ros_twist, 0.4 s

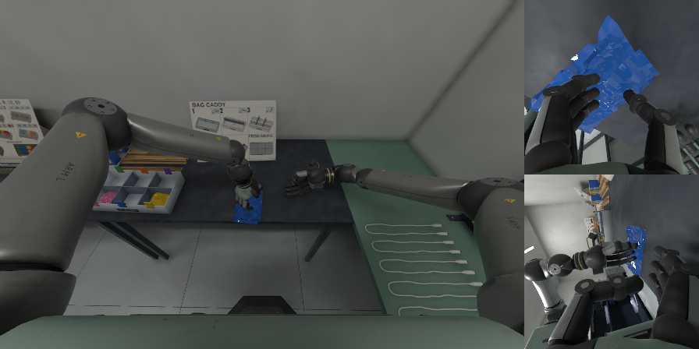R 583 -103 874, 1 98 -21, -1 -21 -98, 21, tips 0 27 111, 23 66 147, 0 66 147, -23 65 147. L 551 43 783, 12 -13 -98, 66 -72 18, 35, tips 0 27 145, 23 -26 146, 0 -26 147, -23 -26 147. Base. Head 0 49. Camera 134 -1 1430, 66 0 -75, 0 -100 0

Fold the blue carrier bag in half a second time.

right_twist: {linear: {x: -0.013, y: 0.032, z: -0.004}, angular: {x: 0.00, y: 0.00, z: 0.00}}
right_gripper: {position: 0.021}
right_thumb: {thumb_x: 0.000, thumb_y: 0.000, thumb_z: 0.000}
right_index: {index_x: 0.000, index_y: 0.000, index_z: 0.000}
right_middle: {middle_x: 0.000, middle_y: 0.000, middle_z: 0.000}
right_ring: {ring_x: 0.000, ring_y: 0.000, ring_z: 0.000}
left_twist: {linear: {x: -0.007, y: 0.001, z: 0.064}, angular: {x: -0.06, y: -0.04, z: 0.14}}
left_gripper: {position: 0.057}
left_thumb: {thumb_x: 0.000, thumb_y: 0.033, thumb_z: 0.000}
left_index: {index_x: 0.000, index_y: -0.032, index_z: -0.001}
left_middle: {middle_x: 0.000, middle_y: -0.030, middle_z: -0.002}
left_ring: {ring_x: 0.000, ring_y: -0.026, ring_z: -0.001}
cmd_vel: {linear: {x: 0.000, y: 0.000}, angular: {z: 0.000}}
head: {pan: 0.00, tilt: 0.00}
